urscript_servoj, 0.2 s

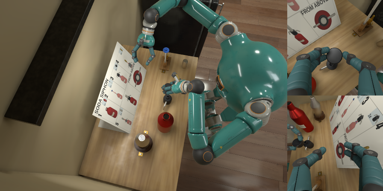R joints 108 81 -52 100 112 -67 78, 578 -152 1051, 33 59 -73, 87 -49 0, 46, tips 0 -32 146, 12 31 146, -12 31 147. L joints 105 54 -46 129 75 -84 124, 456 -13 978, 39 -47 -79, -86 -50 -13, 34, tips 0 27 145, 12 -21 145, -12 -28 147. Torso joints 363. Base. Camera 616 454 2028, -2 -38 -92, -99 15 -5
servoj([1.8839, 1.4119, -0.9040, 1.7515, 1.9538, -1.1721, 1.3554]) # right
rq_move(162) # right
set_thumb([0.000, -0.032, 0.146]) # right
set_index([0.012, 0.031, 0.146]) # right
set_middle([-0.012, 0.031, 0.147]) # right
servoj([1.8276, 0.9344, -0.8015, 2.2444, 1.3086, -1.4646, 2.1723]) # left
rq_move(186) # left
set_thumb([0.000, 0.027, 0.145]) # left
set_index([0.012, -0.021, 0.145]) # left
set_middle([-0.012, -0.028, 0.147]) # left
set_torso([0.363])
set_base([0.000, 0.000, 0.0000])

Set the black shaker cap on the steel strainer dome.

set_thumb([0.000, -0.033, 0.146]) # right
servoj([1.8230, 1.0184, -0.7632, 2.1813, 1.3505, -1.4739, 2.1309]) # left
rq_move(216) # left
set_thumb([0.000, 0.022, 0.144]) # left
set_index([0.012, -0.022, 0.145]) # left
set_middle([-0.012, -0.021, 0.145]) # left
